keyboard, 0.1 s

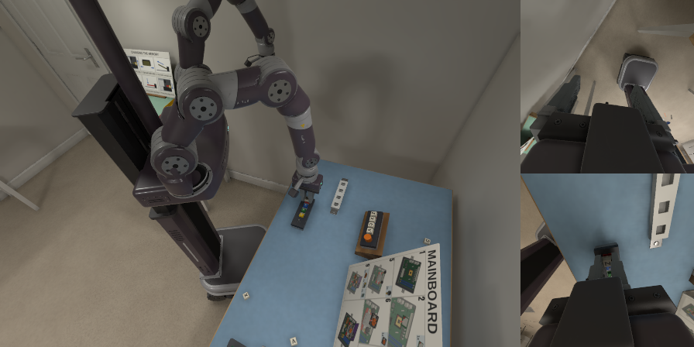R 74 760 539, 1 100 1, 90 -1 -44, 17. L -32 598 1072, 0 100 0, 5 0 -100, 94. Base. Camera 805, -10 74 66, 99 13 0

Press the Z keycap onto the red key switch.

R> f3 x17
